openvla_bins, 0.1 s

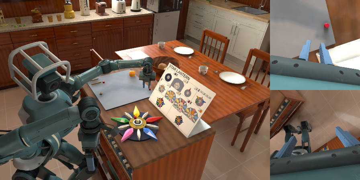R -149 232 788, -2 83 55, -1 55 -83, 110. L 83 -27 1556, -2 73 69, 100 6 -4, 26. Base. Camera 911, 2 -83 -55

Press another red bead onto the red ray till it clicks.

128 128 128 128 128 128 255 135 125 139 129 131 130 60 128 128 128
